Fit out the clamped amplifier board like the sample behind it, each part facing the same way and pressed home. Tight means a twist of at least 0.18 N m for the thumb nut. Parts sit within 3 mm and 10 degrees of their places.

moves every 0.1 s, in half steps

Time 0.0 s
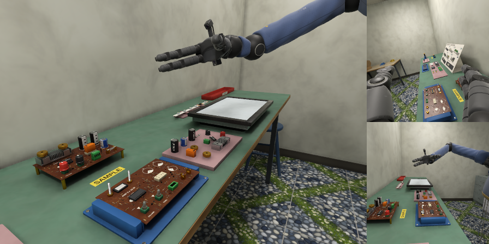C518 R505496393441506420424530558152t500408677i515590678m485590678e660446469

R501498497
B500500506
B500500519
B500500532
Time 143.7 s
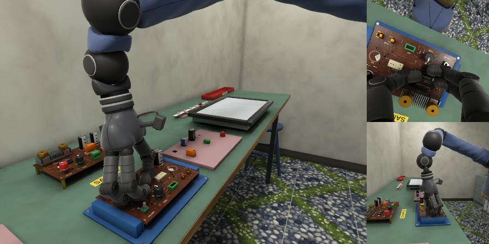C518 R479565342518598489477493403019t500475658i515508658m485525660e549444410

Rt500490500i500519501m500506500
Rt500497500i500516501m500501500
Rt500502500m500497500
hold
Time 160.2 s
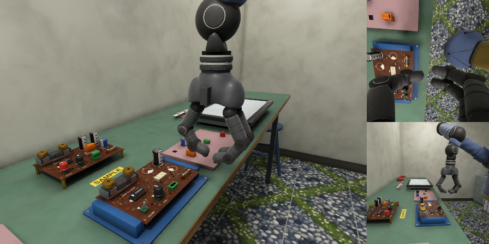C518 R517549349500600500585500448014t500481659i515517660m485517660e578420427

hold
hold
Rt500498503i500503503m500503503
Rt500483513i500518513m500518513
Rt500459521i500545521m500545521
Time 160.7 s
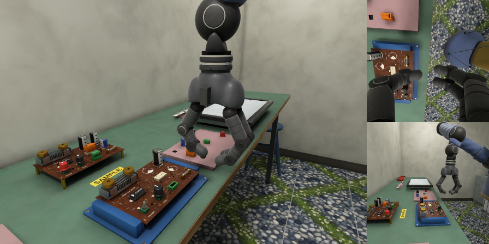C518 R517549349500600500585500448033t500471667i515527669m485527669e578420427

Rt500440516i500560515m500560515
Rt500446505i500553504m500553504
Rt500469498
Rt500485496i500515497m500515497
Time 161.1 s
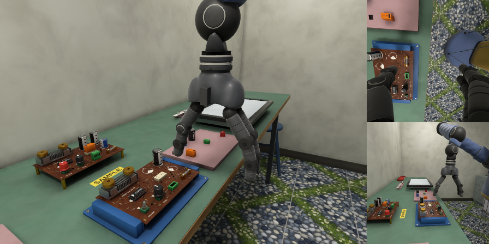C518 R517549349500600500585500448152t500412678i515587679m485587679e578420427

hold
hold
R507492519501508513500t500507499i500491500m500490500
R516486546502514527500t500512500i500488500m500488500
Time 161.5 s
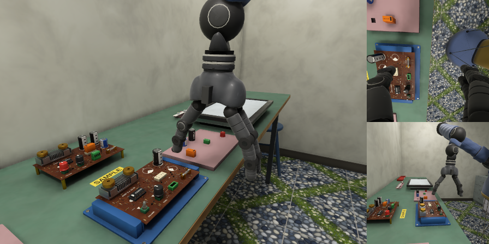C518 R517548352494600501583505445149t500413677i515585679m485585679e580420429

R530486580504522542500t500511500i500489500m500489500
R534490603506528548500t500510499i500490499m500489499e621506588
R537494616506532545500t500507500i500489500m500489500e625512584
R535496617506534536500t500506500i500489500m500489500e614520574
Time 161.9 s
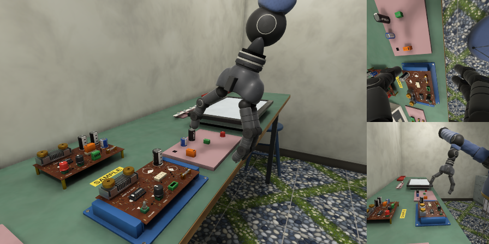C518 R523547374465593508564530430123t500425677i515571678m485570678e604420445

R533500620503534524500t500506500i500489500m500488500e608526563
R531500621501534513500t500507500i500489500m500488500
R531502621499536505500t500507500i500489500m500488500
R531504621497536499500t500508500i500489500m500488500e591530543
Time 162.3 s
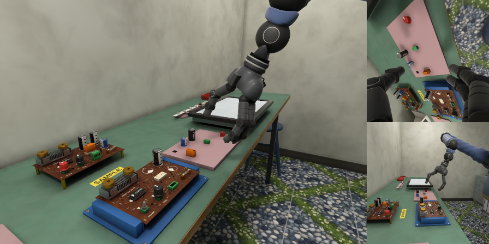C518 R530547400460590517542535416101t500433677i515558678m485556678e625426458

R527504623491536485500t500508500i500488500m500488500e581524533
R526504622481534469500t500509500i500488500m500488500e564522525
R523506617474534460500t500509500i500488500m500488500e537524520
R521510604472530456500t500510500i500488500m500488500e508522514
